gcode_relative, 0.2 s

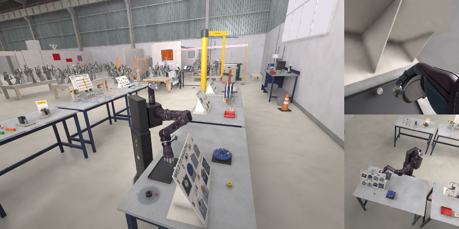R -166 -643 73, 0 -1 -100, -35 -94 1, 8, tips 12 28 104, 20 50 106, 4 49 105, -8 33 51, -18 33 46. Base. Camera -630 -1393 743, 51 78 -35, 83 -56 -4

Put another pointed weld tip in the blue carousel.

G91 G1 X29.3 Y32.4 Z12.4 A0.1 B0.1 C1.8 S0.0
M100 (ring) 0.1 -0.1 -0.9
M100 (little) 0.1 0.0 -1.2
